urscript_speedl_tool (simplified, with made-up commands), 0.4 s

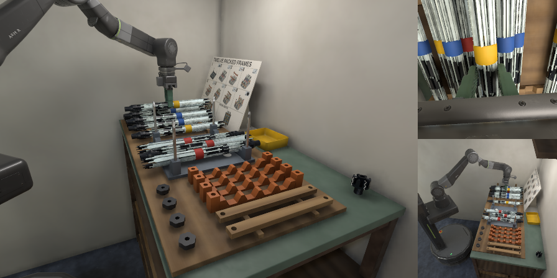R -171 235 1005, 0 100 0, 42 0 -91, 31. Base. Camera 343, 0 37 93, 100 -1 0

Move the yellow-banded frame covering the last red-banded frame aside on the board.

speedl(in_tool([-0.002, 0.203, 0.006, 0.00, 0.00, 0.02]), a=5)
rq_move(255)
set_base([0.000, 0.000, 0.000])
